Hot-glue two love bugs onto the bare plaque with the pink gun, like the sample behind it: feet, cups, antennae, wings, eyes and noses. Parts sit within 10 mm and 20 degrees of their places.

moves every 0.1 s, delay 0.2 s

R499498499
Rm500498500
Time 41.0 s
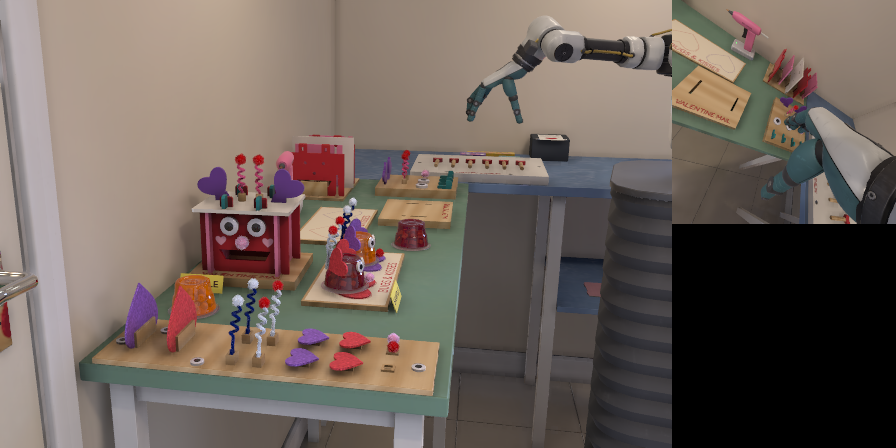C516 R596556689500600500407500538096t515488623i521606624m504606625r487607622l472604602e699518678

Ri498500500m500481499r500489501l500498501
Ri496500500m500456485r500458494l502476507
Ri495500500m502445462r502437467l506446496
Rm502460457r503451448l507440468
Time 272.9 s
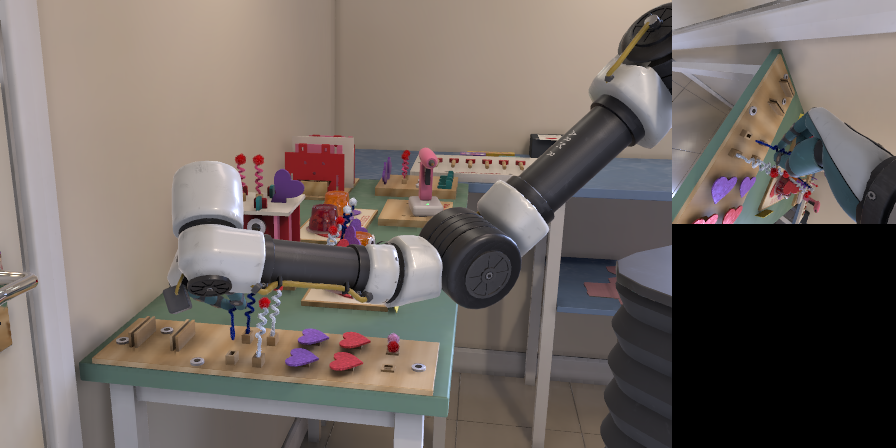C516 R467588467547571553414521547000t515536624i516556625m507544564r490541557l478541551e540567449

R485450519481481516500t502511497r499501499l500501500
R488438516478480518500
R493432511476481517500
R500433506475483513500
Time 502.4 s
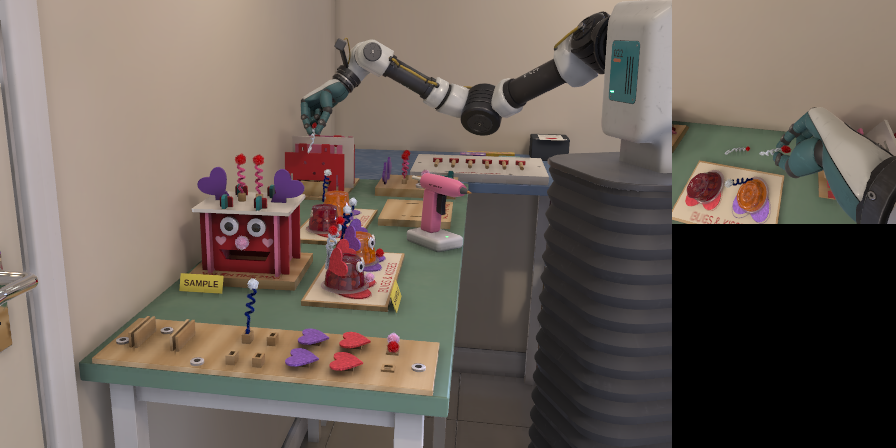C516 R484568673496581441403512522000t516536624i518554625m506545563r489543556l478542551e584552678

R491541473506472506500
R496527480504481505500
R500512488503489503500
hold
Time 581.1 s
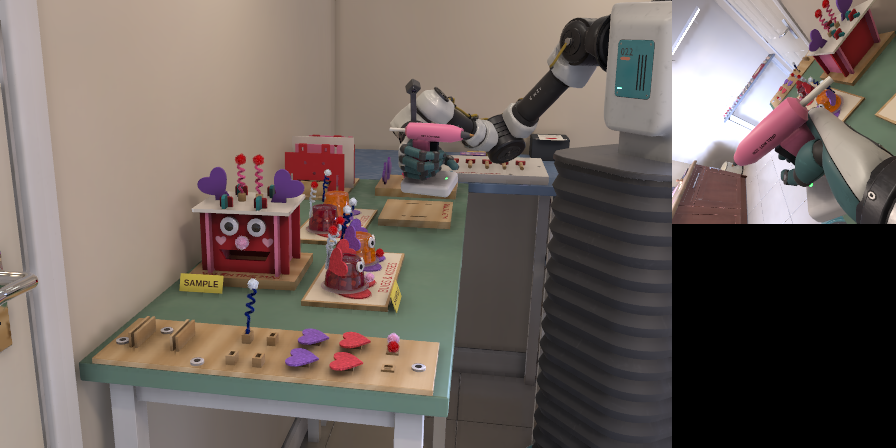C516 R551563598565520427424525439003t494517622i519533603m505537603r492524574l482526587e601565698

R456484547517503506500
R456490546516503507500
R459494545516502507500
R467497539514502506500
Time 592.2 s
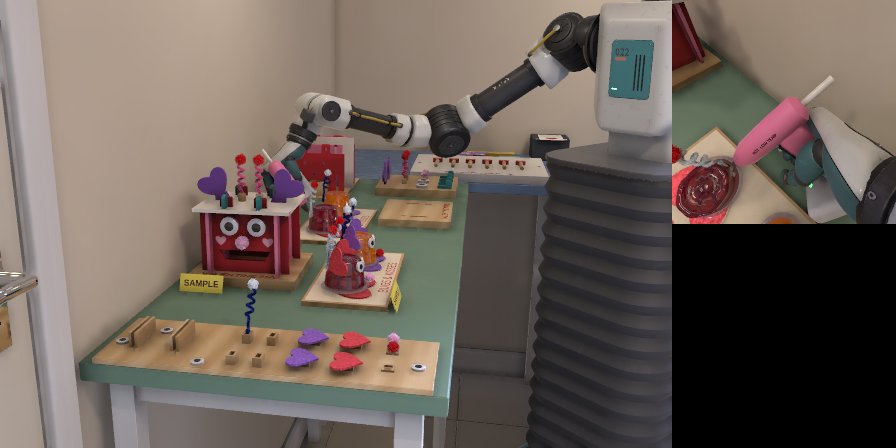C516 R472597637521594474402519491000t495517622i519532589m505532590r492524573l482526587e565560668

Ri500501505m500507509
Ri501501505m500500505
Ri501499503m500496499
Ri500500502
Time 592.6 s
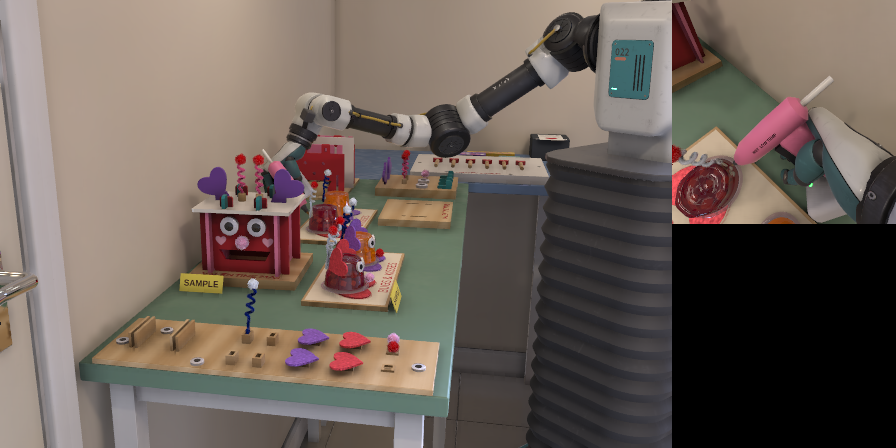C516 R472597637521594474402519491004t495518622i519534598m505539603r492524574l482526587e565560668

hold
hold
Ri500500499m500499499
hold
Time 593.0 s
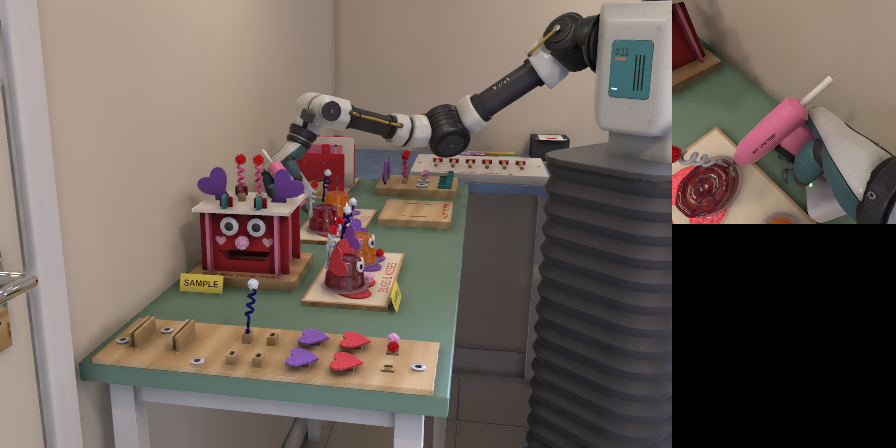C516 R472597637521594474402519491001t494519622i520534602m505535602r492524574l482526587e565560668

hold
Rt498503500
R498491502
R492480505t498503499
R497461502498498501500
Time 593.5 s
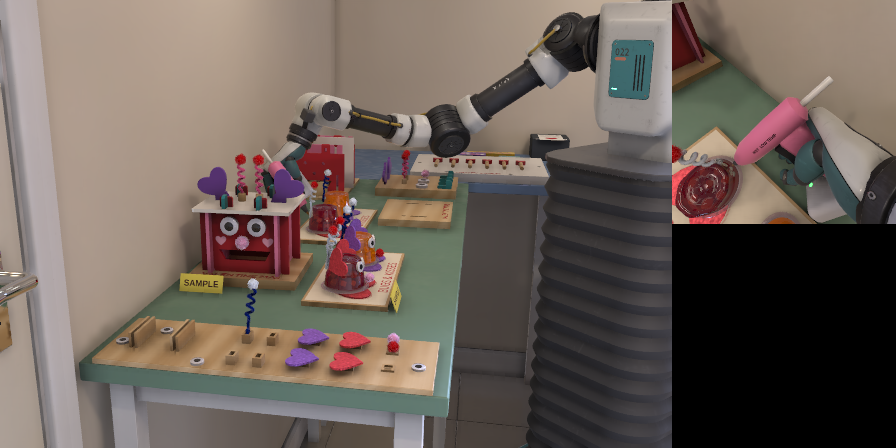C516 R472597637521594474402519491002t495517623i520534601m505535602r492524574l482526587e564560668

R513442492496494502500
R537432479495487503500
R558435467496479502500
R571449453492474502500
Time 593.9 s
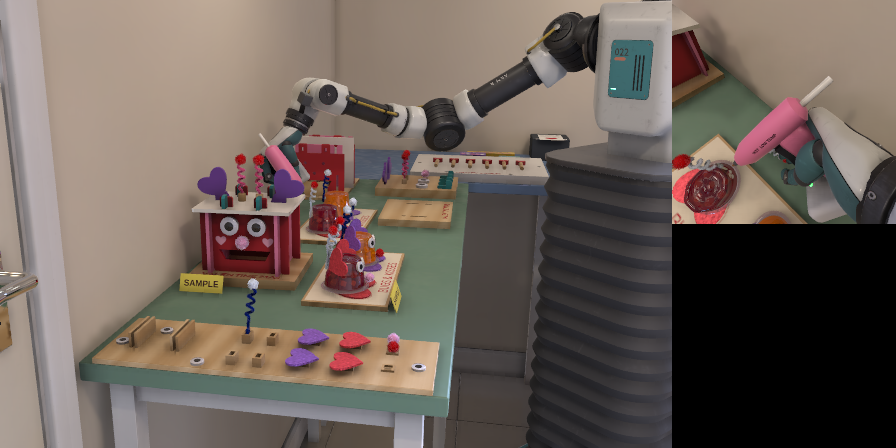C516 R473582636521594471402517486001t495518622i520534601m505535602r492524574l482526587e563555675

R574471435482473503500
R572491423471477502500
R570504420461485498500
R570512426457492491500
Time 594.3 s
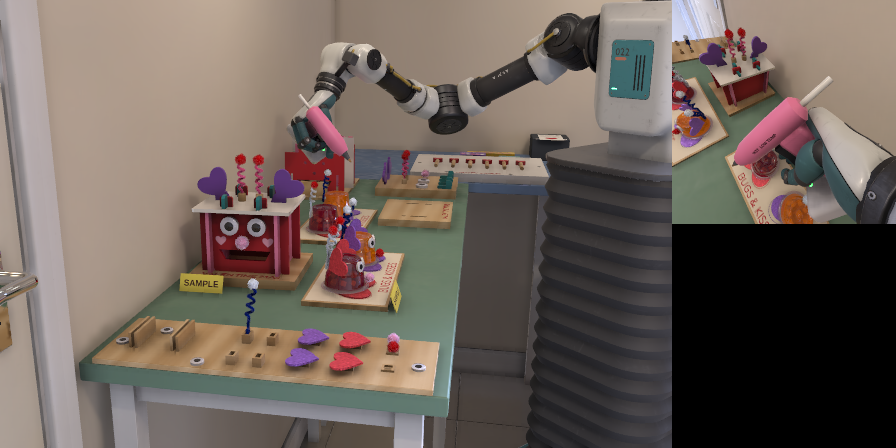C516 R494566621525592468410510458001t494519622i520534601m505535602r492524574l482526587e568549688

R578524434454496481500
R583534444455497474500
R582539455460496472500
R572538463467495476500
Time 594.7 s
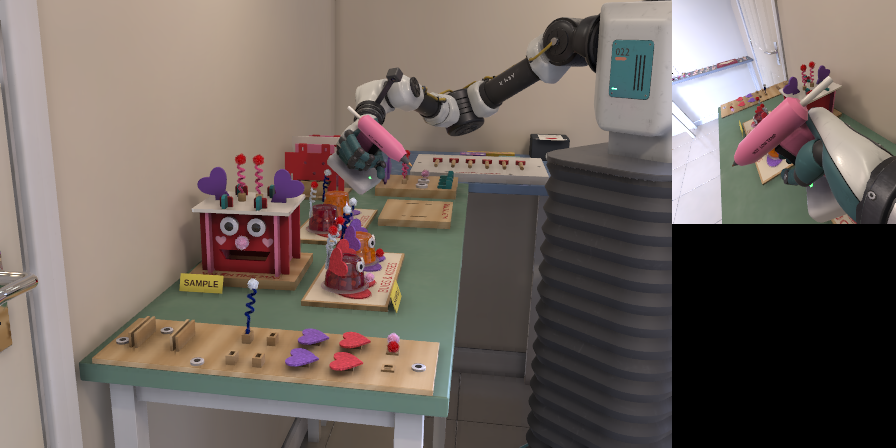C516 R522570592539562432417492445001t494519622i520534601m505535602r492524574l482526587e579555696

R550535475477496485500
R528531486487497492500
R510524495
R503518498
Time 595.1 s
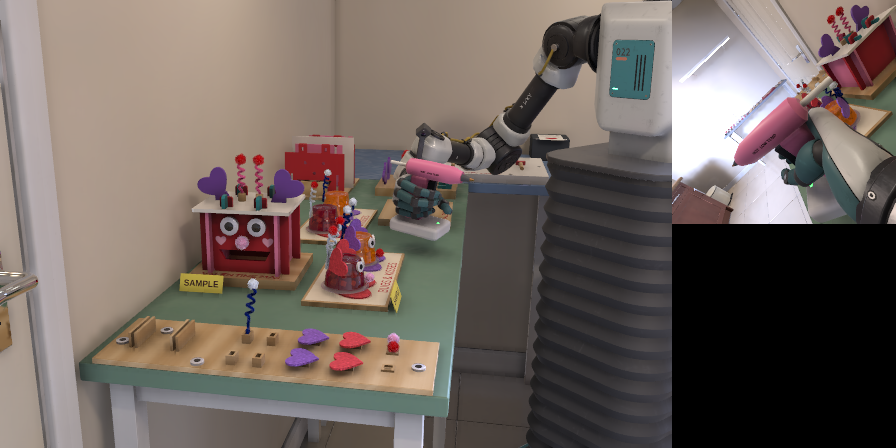C516 R550584576556510418418492444001t494519622i520534601m505535602r492524574l482526587e602579685

hold
R501503499
hold
hold
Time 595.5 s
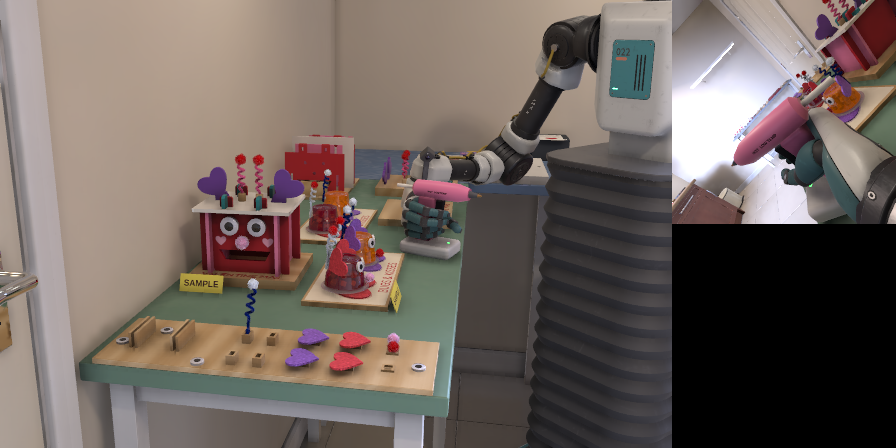C516 R552590576557507418418492443001t494518622i520534601m505535602r492524574l482526587e604580682

Rr500500496
R500500499500500500500t500501500r500500497l501499499
Rt500499500r500501500l499500500
Rt500498500i500502501m500502501r499502501l499502501
Rt499496500i500504502m500504502r499503501
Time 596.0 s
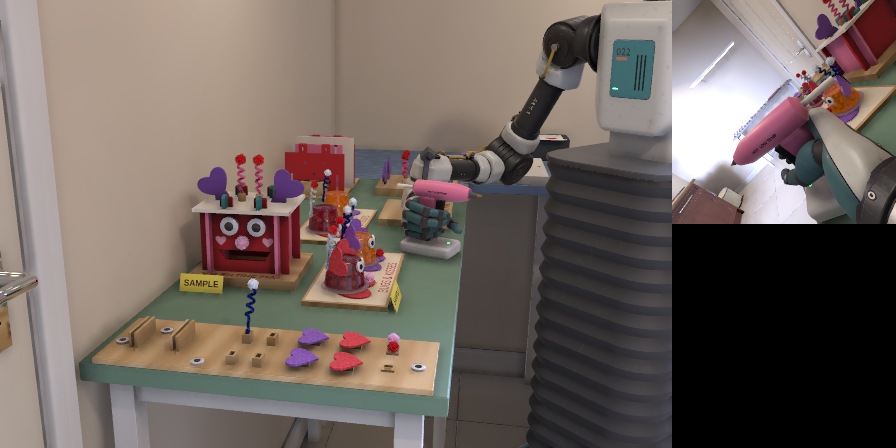C516 R552590576557507418418492443001t495518622i520534601m505535602r492524574l481526588e604580682

Rt505485501i501521515m499522512r498514519l498522514
Rt511475501i501534521m499536519r496553542l496552522
R494497509t519474499i501539518m499536517r496565539l493565513
R482494527t513488500i500532508m500526509r497542521l494542502
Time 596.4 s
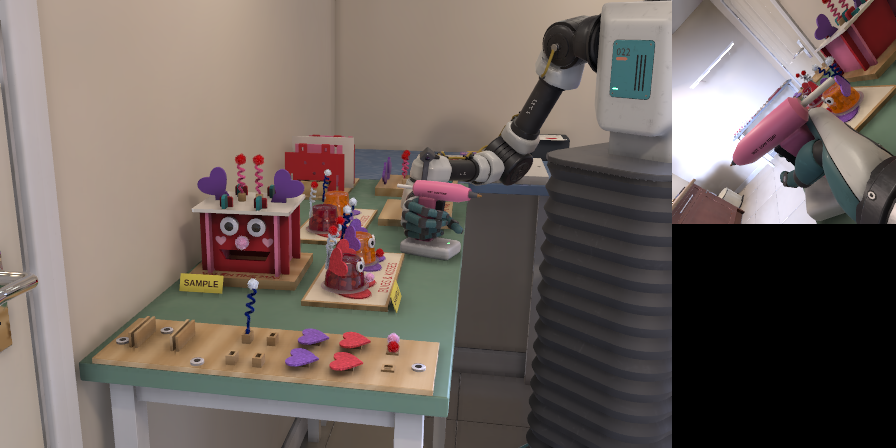C516 R552590576557507418418492443025t497508623i521547612m505548610r491533589l479540599e604580682

R472491542t508502501i500522503m500521504r500519504l499515497
R467489548t503509502i500513501m500515502r501506501l500502499
R475490537t502510501r501506500
R488493518t501507500l500501500
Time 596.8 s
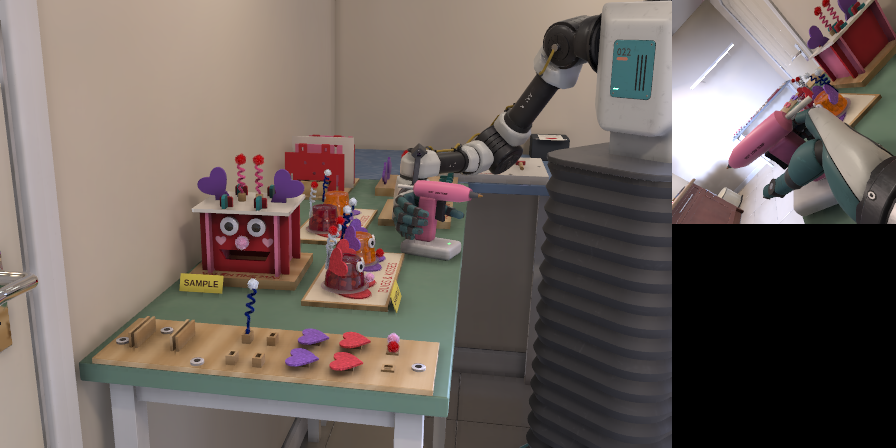C516 R545588587557508418418492443079t513493624i521588626m504586625r487587621l472593608e594568694

R498497503i500501500r500502500
Ri500501500m500501501
Rm500501500
hold
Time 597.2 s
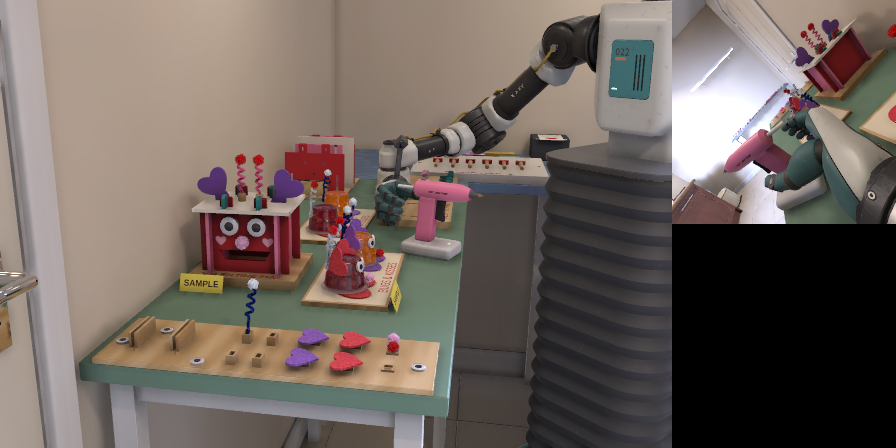C516 R539586594557508418418492443075t515501624i521591626m504591625r488592621l473593608e591564696

Rt500498500i499503500m500493499r500498500
Rt500494500i497508500m500473490r500479496l501491503
Rt500489500i495511499m501459472r501459480l503468499
Rt500489499i495510498m502463459r502454457l507446477
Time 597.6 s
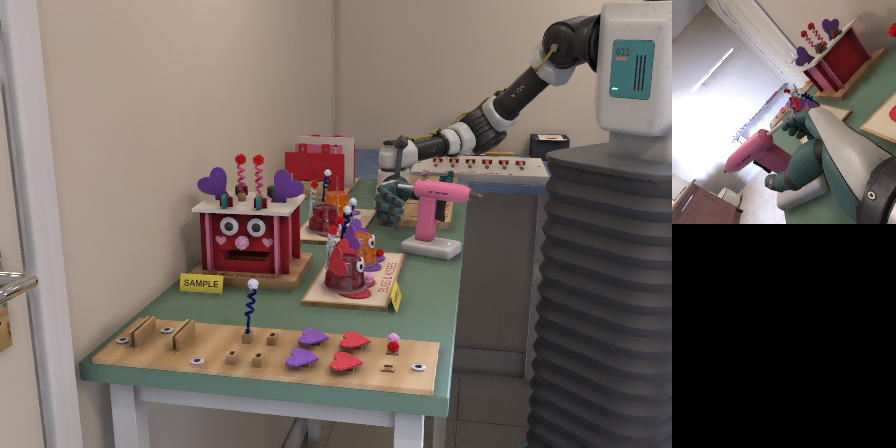C516 R539587594557507418418492443074t515499624i520596626m504581623r488586621l473592608e591564696

Rm503480462r502471455l505457453
Rr501490468l502482458
Rl499501478
Rm500500497r500500495l500502494
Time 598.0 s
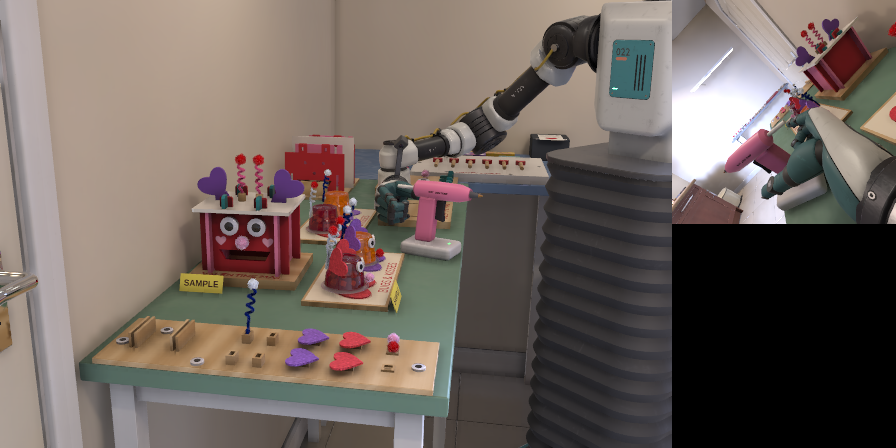C516 R539586594557507418418492443071t515488623i515604624m506544577r490540572l479537568e591564696

R498498502502501500500t500506501i500493501m500500499l501501496
R487494515509502500500t500511501i500488501l501500497
R473487529517504499500t500515501i500488501r500500499
R459477538524505498500t500512500i500493499
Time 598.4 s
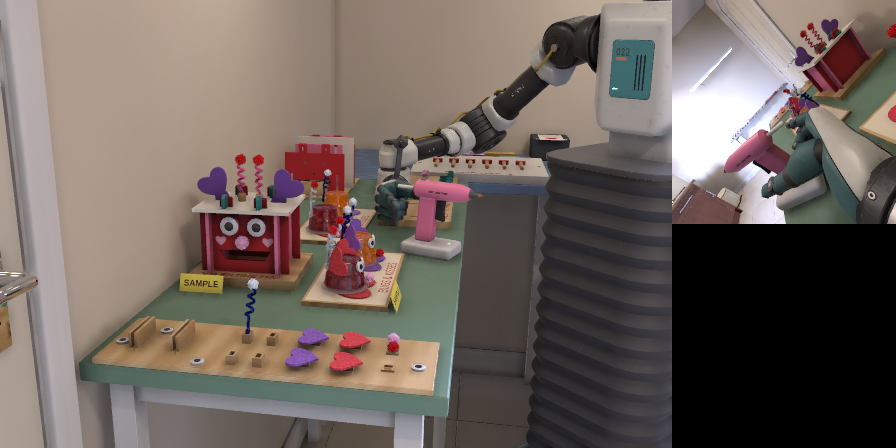C516 R538586596556510418418494443061t515494624i515596626m506544574r490540567l479539560e589561698

R450469539527507498500t500511500i500492499
R437462534525510498500t500512500i500490500
R426459529519514498500t500512500i500489500
R418465533518516507500t500511500i500488500
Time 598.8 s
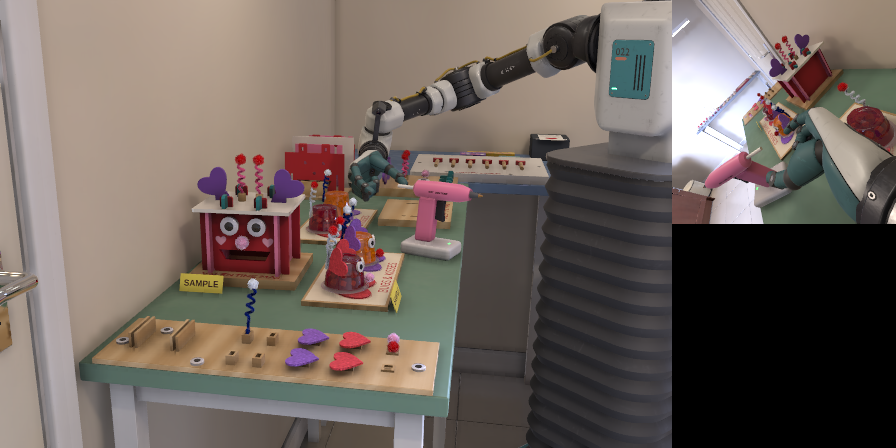C516 R519577611549536421413514452039t515510624i515584625m506544574r490540566l479539560e577533707

R416478545522516520500t500509500i500488500
R424499557527515527500t500508500i500489500
R433520564529515526500t500508500i500494500
R451544555527517517500t500503500i500496500
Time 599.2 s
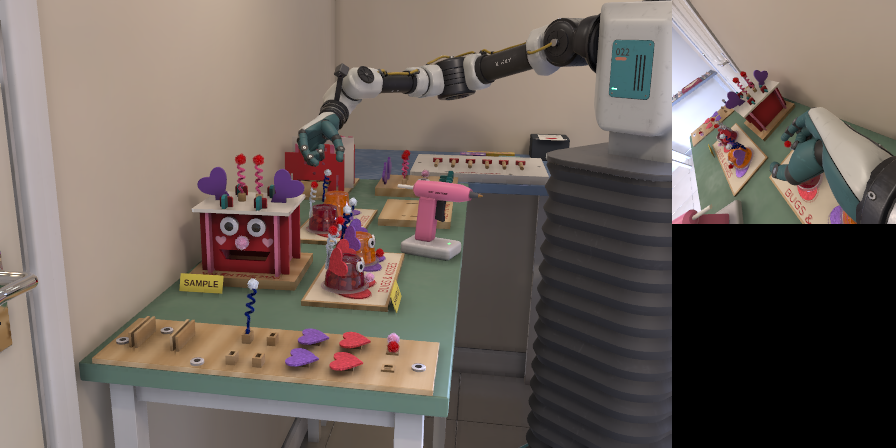C516 R487569627523564427404505474019t515522625i515569626m506544574r490540566l479539560e573534703

R466563539521520506500t501500500
R480570517514520500500t501505498i501492498m500500499r500500499l500500499
R490566495508514498500t500502500i500500499m499500500r500501500l501500500
R497552482505507498500l501500500
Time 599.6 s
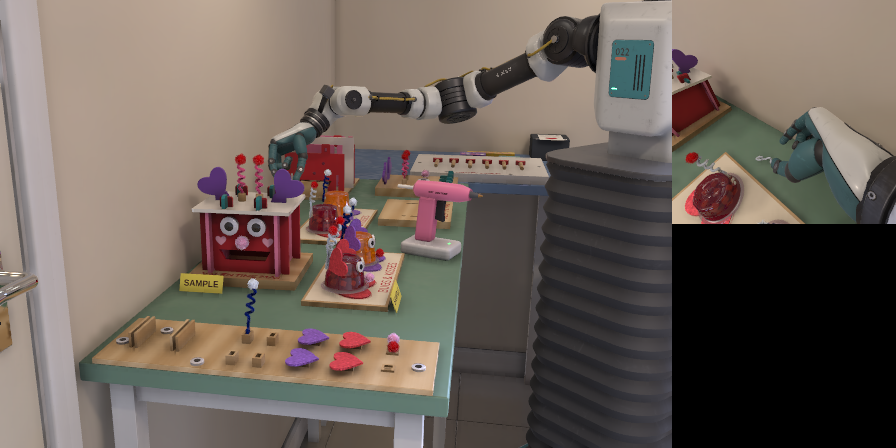C516 R470590645499584446400497497012t515527624i516564625m506543574r490540566l479539559e574552693

R501537480i499504501m500500501r500500501
R502521486501501500500
R502509494
hold
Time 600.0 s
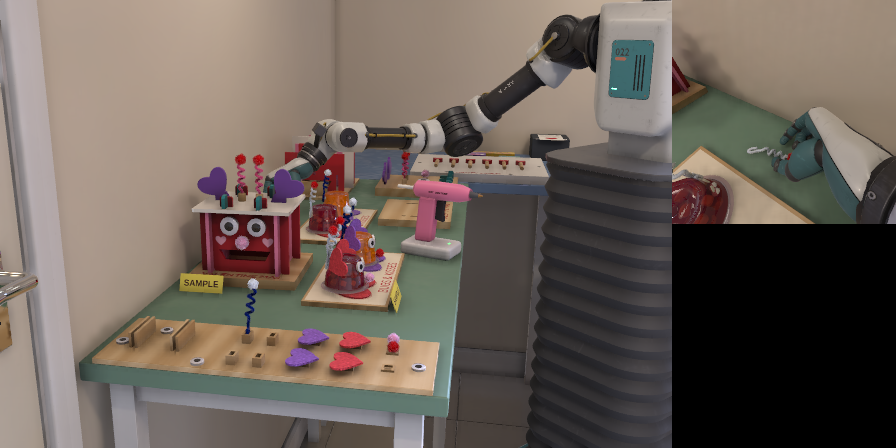C516 R469605639497586449400499503012t515528625i515566625m506544575r490540566l479539559e574563682

hold
hold
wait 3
R501499499
hold
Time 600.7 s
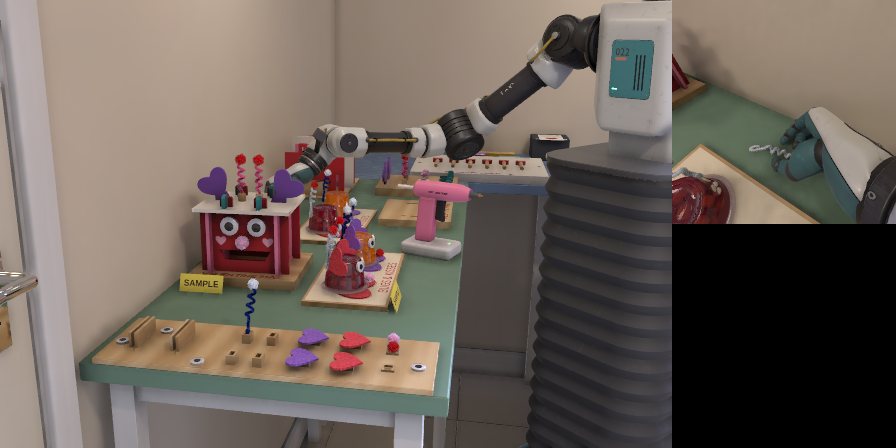C516 R469606639497586449400498504012t515528625i515566626m506543575r490540566l479539559e575564680

hold
R502502498t500506500i500495500
R502504498
Rt500506500i501494500
Rt499506500i501494500
Rt498505500i501494500
Rt498506500i501494500
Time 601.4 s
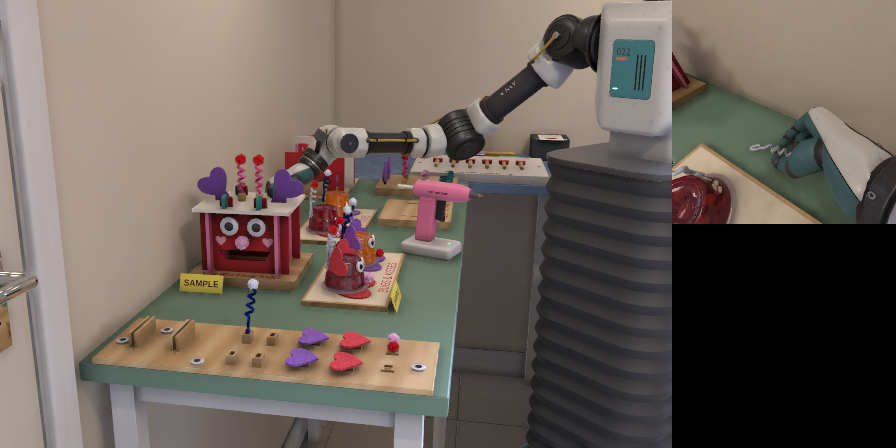C516 R469607639497586449400498504005t517532625i515561626m506543575r490540566l479539559e575565679

Rt498504499i500496499
R501502498t498508497i501492497m500500498r500500498l500500499
R502492498t499513495i502488495m500500497r500500497l500500497
R502477497502499501500t499514495i502487495m500500497r500500497
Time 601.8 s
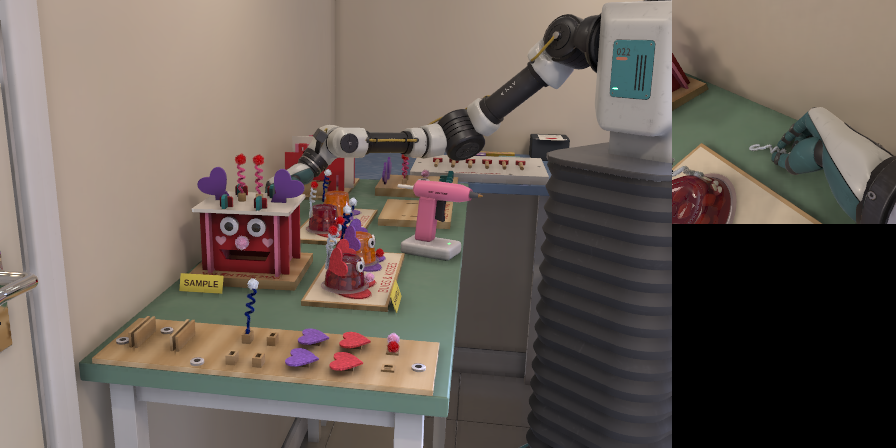C516 R469607639497586449400498504001t517535625i516557626m506543575r490540566l479539559e574565679

R503454490510495509500t500512496i502489496m500500497r500500497l501500497
R506439483520490518500t500510497i501491497m500500497r500500497
R512432481528490525500t500505498i501495498m500500497r500500497l500500498
R517434485533492529500t500507498i501493498m500500497r500500497l500500498
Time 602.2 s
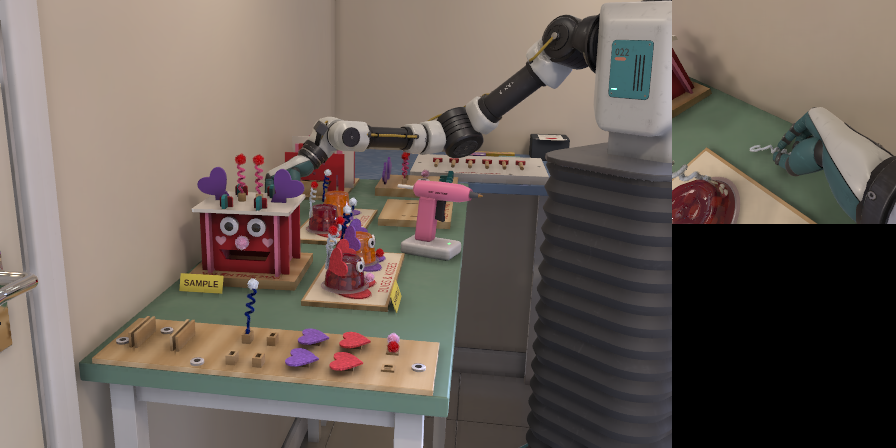C516 R469597637493589456400492500000t516536624i516557626m506544571r490540562l479539556e575563683

R524453490535494532500t500508497i501492497m500500497l500500498
R529474493536494534500t501510497i502491497m500500497r500501498l500501498
R531491494534492534500t501511496i502490496m500500497r500501498
R529498492533490534500t501513496i502488496m500500497l500501498
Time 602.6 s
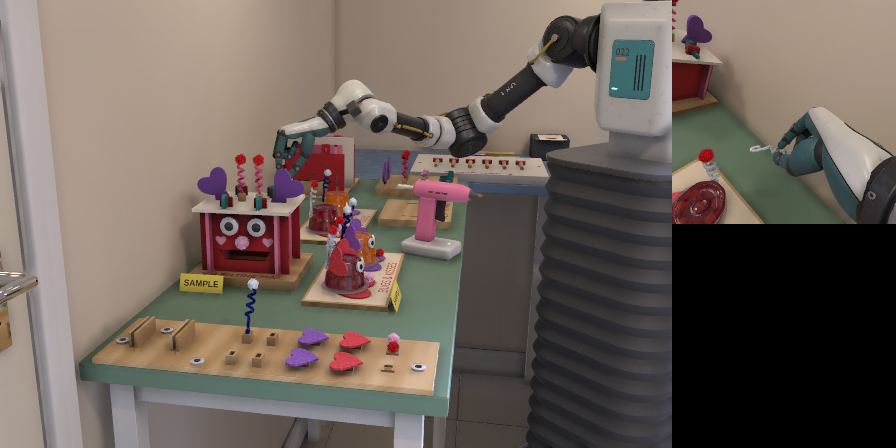C516 R473576633465593488409463482000t516536624i516557626m506544567r490540559l479539554e578565684

R525511491530489530500r500501498
R520526490528490524500m500501498l500501499
R517536489523491516500i502488495r499501499
R516538488517492509500
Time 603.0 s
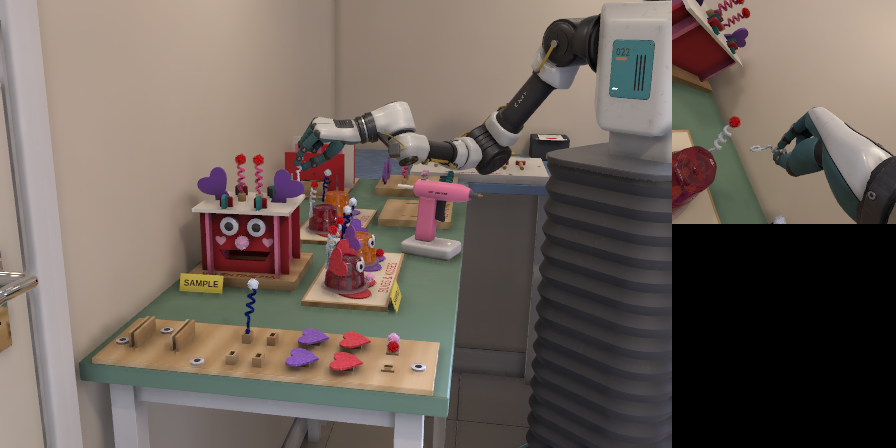C516 R482574632428567517434442452000t516537624i516556625m507544564r490541557l478541552e593575684

R514529490510494504500t502512496r500502499
R510515494505497502500
R507504496t501508498i501493498
R505499497t500505499i500496499m500500501r500500501
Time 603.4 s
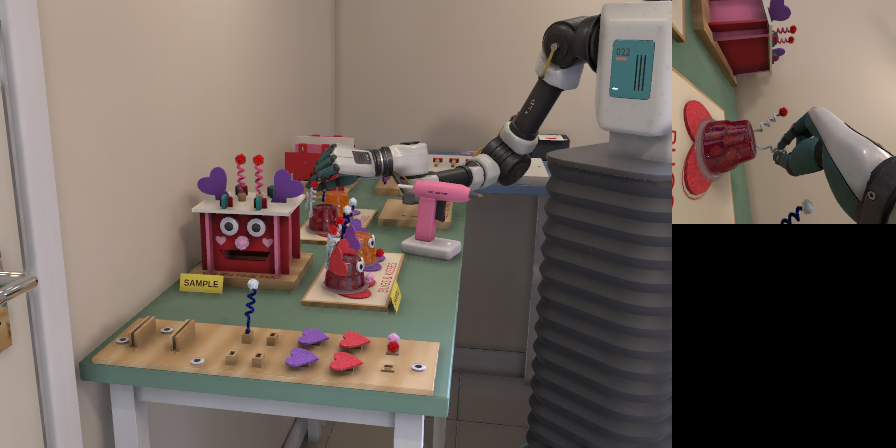C516 R488586629417550524449447433000t516537624i516555625m507545563r490542556l478541551e603581681

R504498497l501500501
Rm500499502r500499502
Rt501505498l500500501
R501498499
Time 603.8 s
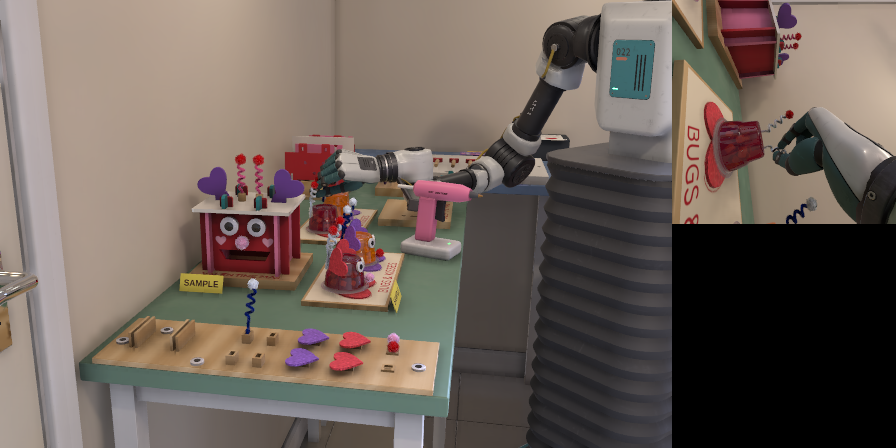C516 R490588628416549524450447431000t517536625i516556625m507545563r490543556l478541551e605581681

hold
hold
hold
hold
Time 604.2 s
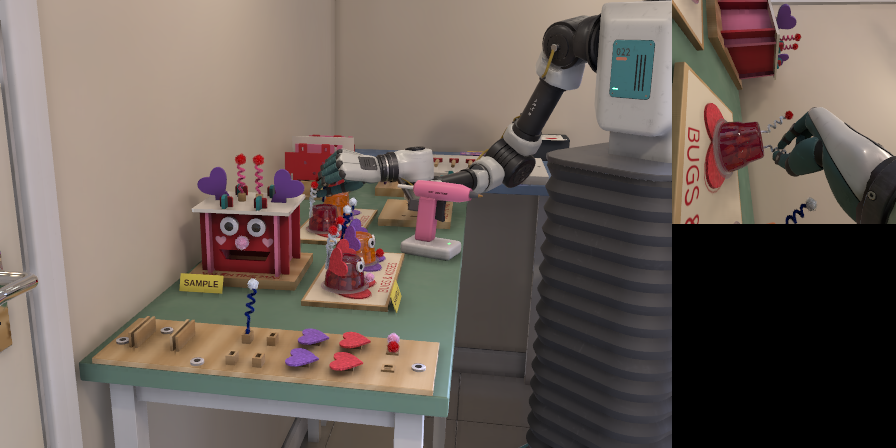C516 R490587627416549524450447432000t517537624i516556625m507544565r490542558l478541552e605581681

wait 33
Rt500504499i501494498m500500501r499500501l501499501
hold
hold
hold
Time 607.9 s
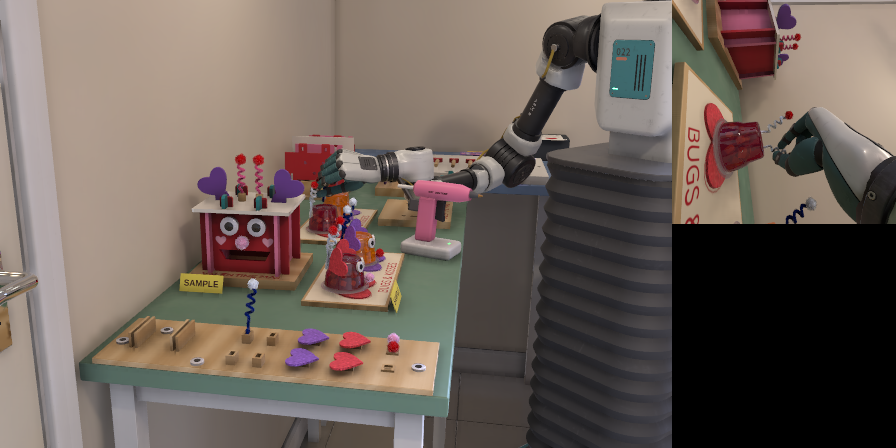C516 R490587627416549524450447432000t517536624i516556625m507544565r490542558l478541553e605581681

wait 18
Rt500504499i501496499
Rt499503499i500497499m500500501r500500501
Rm500500502l500500501
hold
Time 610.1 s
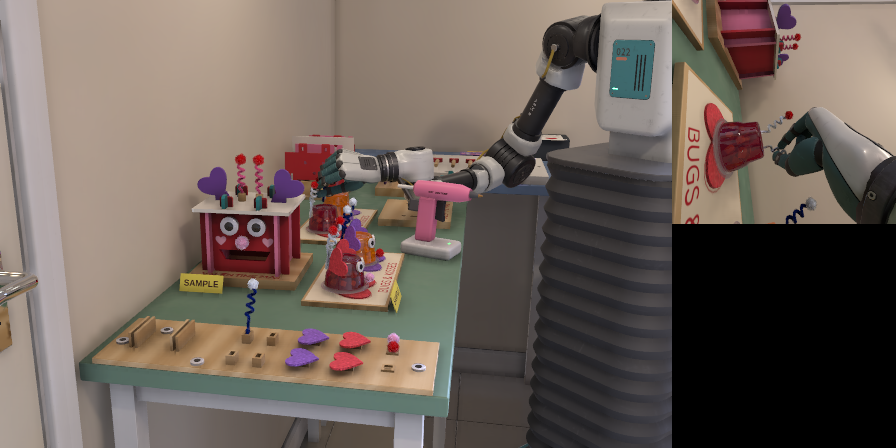C516 R490587627416549524450447432000t517536624i516556625m507544566r490542559l479540553e605581681

Rt500504499
hold
Rt500503499m500500501r500499501l501500501
hold
Ri501497499m500500502r500499502
R500499499i500498499l500500501
hold
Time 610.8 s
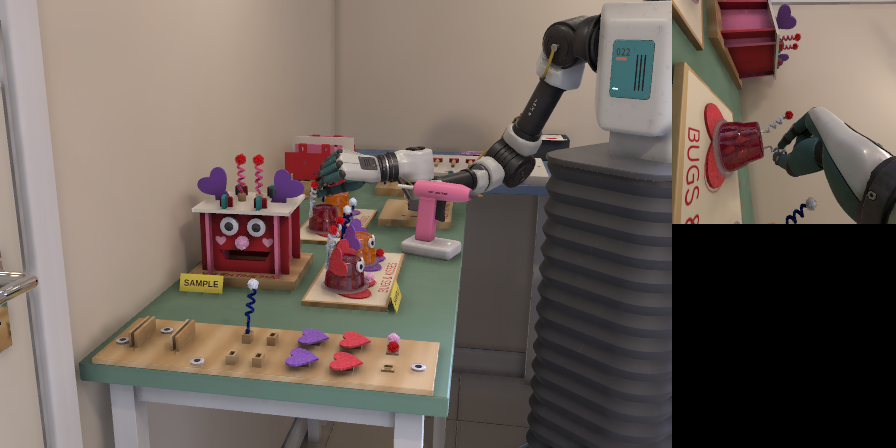C516 R490587627416549524450447432000t517536624i516556625m507544568r490541561l479540555e605581681

Rt499502500r500500501
Rm500500501l501499501
hold
Ri500498500
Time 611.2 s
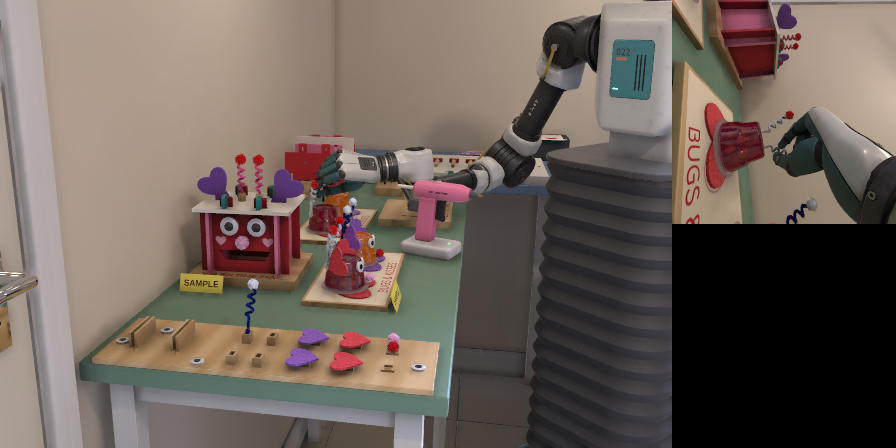C516 R490588627416549524450447432000t516536624i516557625m507544570r490541562l478540556e605581681

Rt500502499
Rr500500501
Rm500500501
Rl500500501
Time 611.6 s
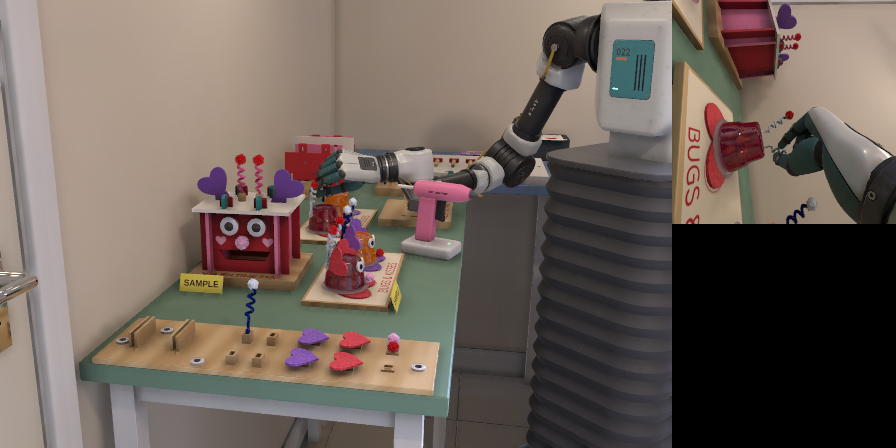C516 R490588627416549524450447432000t516536624i516557626m507544571r490541563l479539557e605581681

hold
hold
Rt500501500i500499500
Rt500501500i500499500l500500499
Rt500498500i500502500
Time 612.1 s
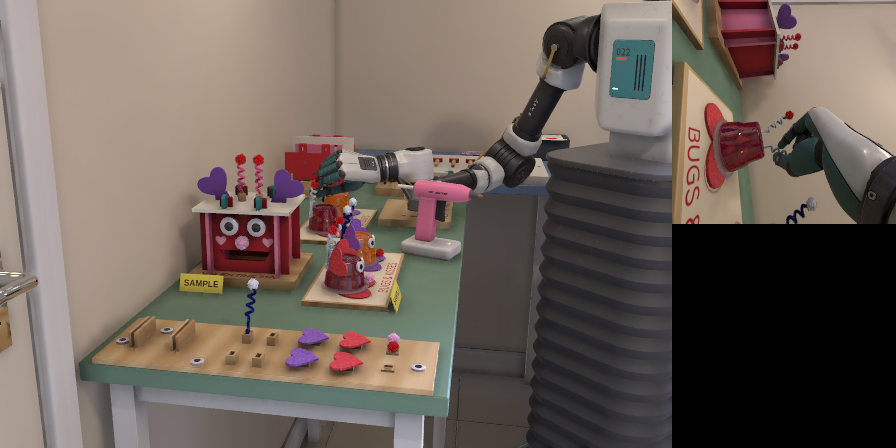C516 R490588627416549524450447432000t516535624i516557626m507544571r490540564l478539558e605581681

Rt500495500i500504500
Rt500492500i499509500m500500501l501500501
Rt499495500i499507500m500500502r500500501
Ri499504500r500500502l500500502
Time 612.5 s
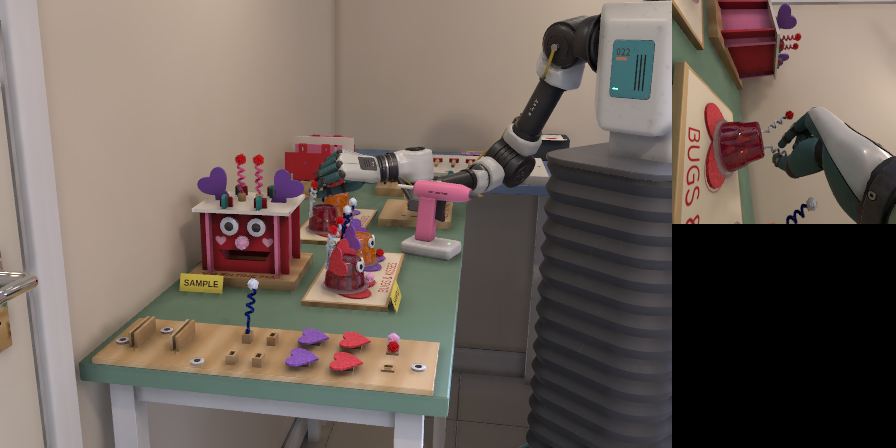C516 R490588627416549524450447432005t516532624i516560626m507544572r490540564l478539557e605581681

Rl500500502
Rm499500501
Ri500499499r500500501
hold
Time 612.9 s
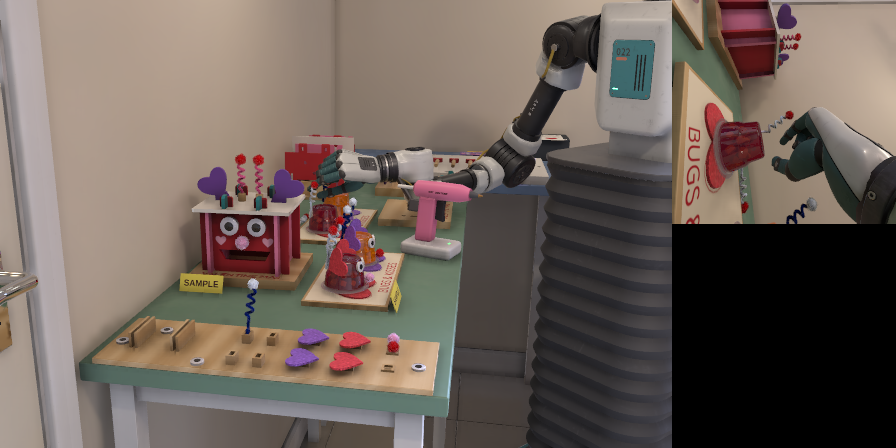C516 R490588627416549524450447432011t515528624i515565626m506544574r490540565l478539559e605581681

hold
Ri500501500
R502497498i500502500
R508493497
R515488495
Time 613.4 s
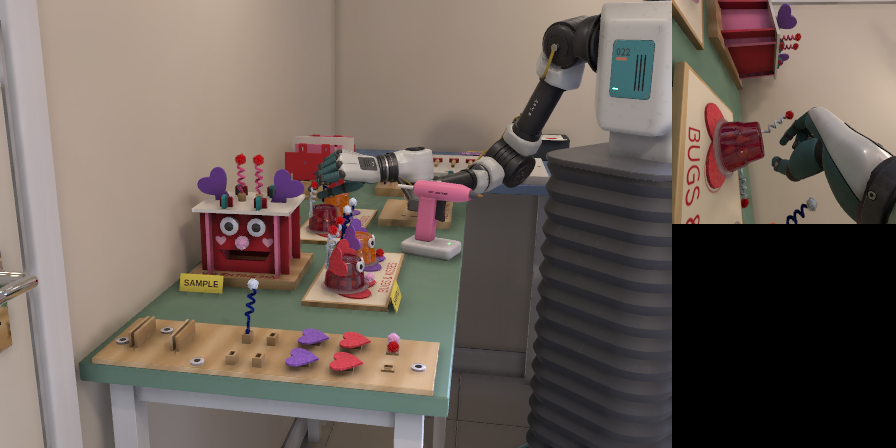C516 R490588627416549524450447432011t515528624i515564625m506544574r490540566l478539560e605582681

R521482493
R521478493499502499500
R510477498496506496500
R497480503492511492500
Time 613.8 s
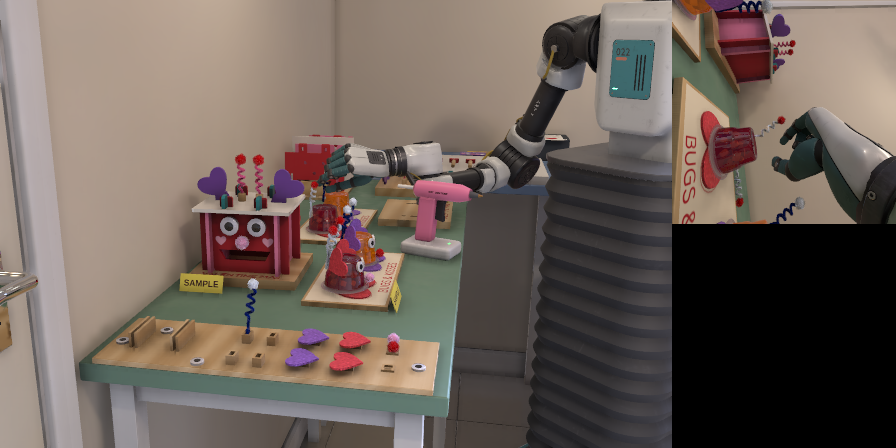C516 R496583626416549524450447432012t515528624i515565625m506544574r490540566l478539560e608582681

R484483507488517486500
R479487507486520480500
R475492509484523477500
R474496511483525477500
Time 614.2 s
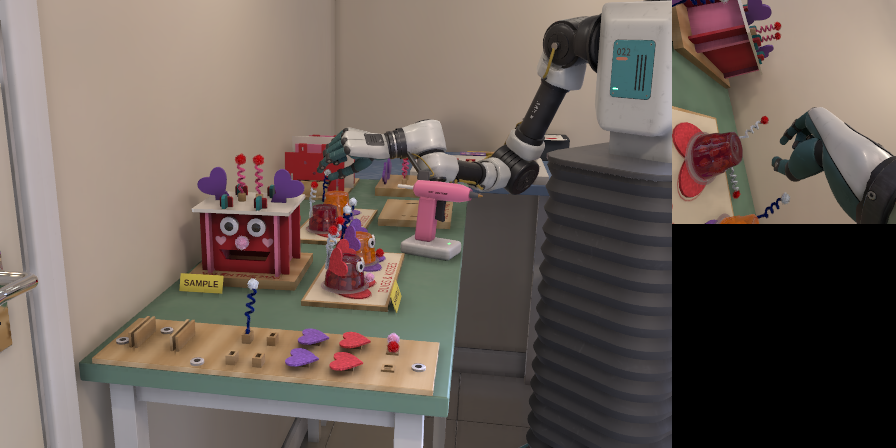C516 R494577628428563530433448447012t515528624i515565625m506544574r490540566l478539560e606585675

R473501515482527478500
R473505516482527479500
R474512516482527479500
R474519515482525478500
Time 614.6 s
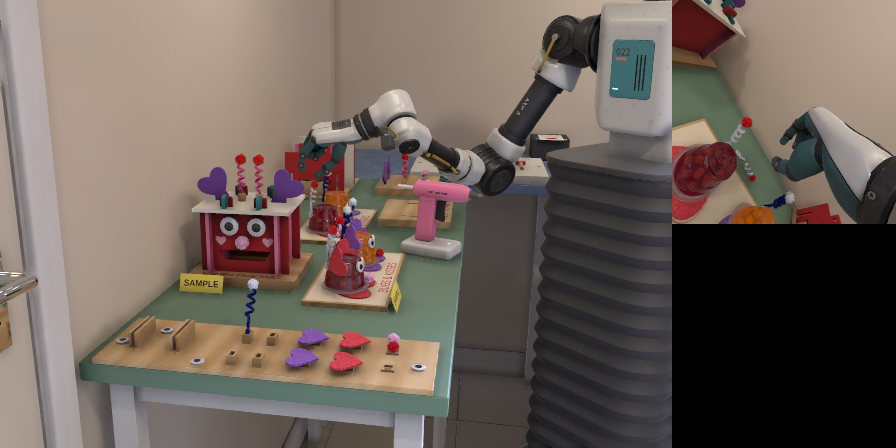C516 R485578632460587530408464483012t515528624i515565625m506544574r490540566l478539560e589582661

R475526514483524478500
R477529514485522480500
R483525512488518485500
R490518510492513491500
